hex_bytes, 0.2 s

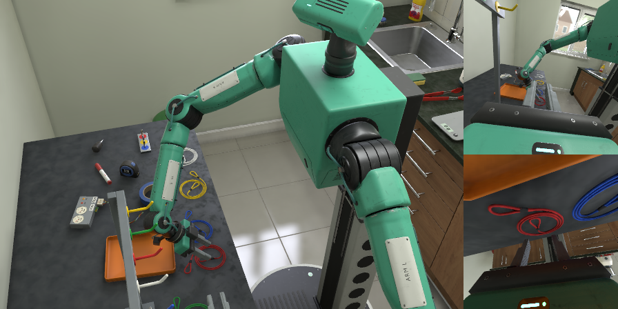R -91 1264 983, 71 70 3, -4 0 100, 46. L -42 975 612, -24 0 97, 97 -1 24, 19. Base. Camera 1309, 0 65 76, 100 1 0

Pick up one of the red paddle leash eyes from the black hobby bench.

8167F183A7E77FA7F2A49800800800800800800D2B800800800
